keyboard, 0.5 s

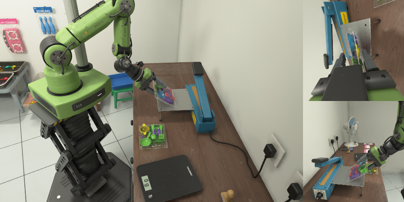R 43 617 894, 77 64 5, -64 77 -5, 54. Camera 759, 0 61 79, 100 0 0

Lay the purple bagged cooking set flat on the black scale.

> d1 r7 x32
